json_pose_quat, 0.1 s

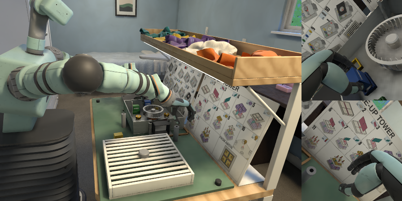R 638 -296 145, 24 0 -97, 97 0 24, 33, tips 13 17 104, 17 62 105, 4 62 105. L 590 64 77, 0 1 -100, -100 -1 0, 28, tips 12 -19 104, 18 -59 105, 3 -59 105. Base. Camera 296 -978 521, 27 89 -37, 96 -27 4
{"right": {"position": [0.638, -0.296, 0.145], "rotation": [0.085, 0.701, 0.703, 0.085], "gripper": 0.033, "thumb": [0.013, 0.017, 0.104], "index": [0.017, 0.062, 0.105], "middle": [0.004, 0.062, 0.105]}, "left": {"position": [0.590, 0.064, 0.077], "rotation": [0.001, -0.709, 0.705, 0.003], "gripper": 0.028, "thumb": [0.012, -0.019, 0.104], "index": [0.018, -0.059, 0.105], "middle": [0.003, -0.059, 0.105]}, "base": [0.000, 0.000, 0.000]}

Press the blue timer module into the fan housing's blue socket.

{"left": {"position": [0.590, 0.064, 0.074], "rotation": [0.002, -0.708, 0.706, 0.001], "gripper": 0.013, "thumb": [0.016, -0.054, 0.089], "index": [0.017, -0.034, 0.096], "middle": [0.004, -0.046, 0.101]}}
